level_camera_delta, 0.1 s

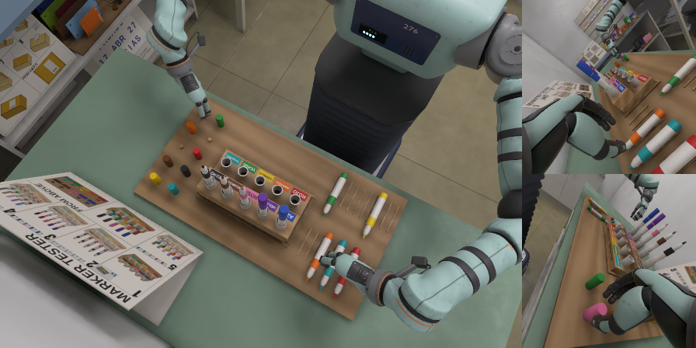R -170 865 499, 0 100 0, 44 0 -90, 30, tips 12 19 104, 17 61 105, 3 61 106. L 148 809 83, -15 98 9, 85 17 -49, 27, tips 12 -19 105, 17 -59 105, 3 -59 105. Base. Camera 922, -2 94 34, 100 2 0

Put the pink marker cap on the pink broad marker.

R501512500500500501499t500500500i500500500 L500500500500500500499t500500500m500500500 B500500500
